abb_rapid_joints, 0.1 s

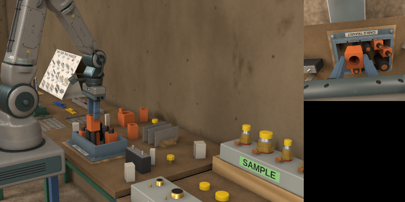R joints -9 10 4 137 0 37 12, 366 69 159, -6 0 -100, -1 100 0, 39. Torso joints 574. Base. Camera -293 -1347 629, 53 81 -26, 84 -55 1
MoveAbsJ [-8.9,9.8,3.6,136.7,0.2,36.7,11.6], vmax, fine, tool0;
g_MoveTo 38.8;
Set_torso [574.4];
Set_base [0.0,0.0,0.0];

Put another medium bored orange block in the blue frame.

MoveAbsJ [-9.0,10.6,3.5,137.2,0.1,35.5,11.7], vmax, fine, tool0;
g_MoveTo 1.0;
